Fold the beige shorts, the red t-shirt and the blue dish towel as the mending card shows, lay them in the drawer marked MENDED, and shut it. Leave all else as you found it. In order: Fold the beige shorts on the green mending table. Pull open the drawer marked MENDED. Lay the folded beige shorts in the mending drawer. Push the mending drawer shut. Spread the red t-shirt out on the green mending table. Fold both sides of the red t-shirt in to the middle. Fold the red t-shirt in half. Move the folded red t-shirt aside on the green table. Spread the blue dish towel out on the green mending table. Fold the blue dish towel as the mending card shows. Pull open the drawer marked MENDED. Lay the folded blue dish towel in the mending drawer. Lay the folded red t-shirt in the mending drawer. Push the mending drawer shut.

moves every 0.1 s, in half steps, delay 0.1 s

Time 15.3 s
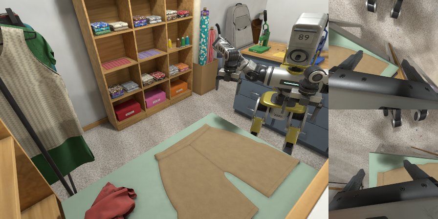C535 R584645489500600500583500445110e587597560 L651650429500600500583500445110e721607414

hold
E491502
E467508
E433515
E400522
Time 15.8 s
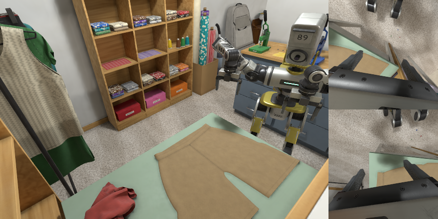C535 R584645489500600500583500445110e587597560 L651650429500600500583500445110e721607414

E377527
E370529
E379527
E403522
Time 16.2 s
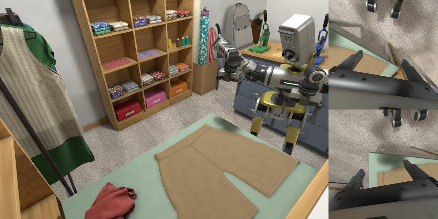C535 R584645489500600500583500445110e587597560 L651650429500600500583500445110e721607414

E439514
hold
hold
hold
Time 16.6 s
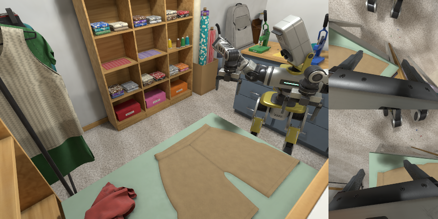C535 R584645489500600500583500445110e587597560 L651650429500600500583500445110e721607414

hold
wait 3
B500500497
B500500492
B500500486
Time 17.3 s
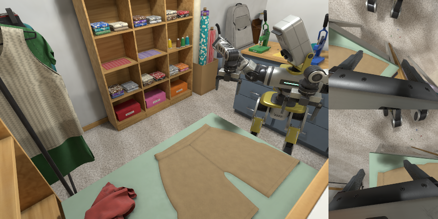C535 R584645489500600500583500444110e588597561 L651650429500600500583500444110e720607414

B500500479
B500500473
R500500502 B500500467
B500500461
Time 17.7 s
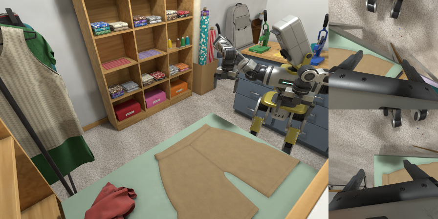C535 R582645498500600500578500438110e591597570 L644650433500600500578500438110e711607412

L498500502 B500500455
B500500450
B500500445
B500500441
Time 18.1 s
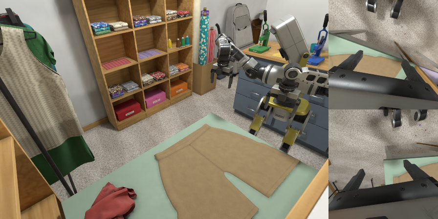C535 R580645513500600500570500428110e597597581 L633650441500600500570500429110e700607411

B500500436
R499500503 B500500432
B500500428
B500500424
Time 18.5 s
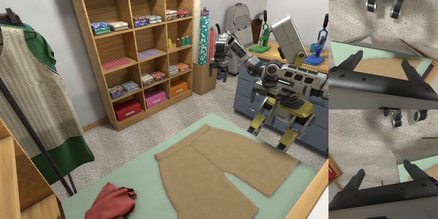C535 R581645536500600500555500416110e610597598 L619650454500600500555500416110e680607412

B500500421
B500500419
B500500417
B500500415
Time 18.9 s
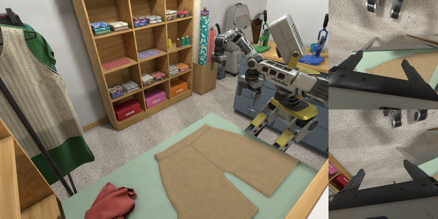C535 R589645566500600500530500405110e637597620 L605650477500600500531500405110e649607422

L498500501 B500500414
B500500414
L500500500 B500500414
B500500413
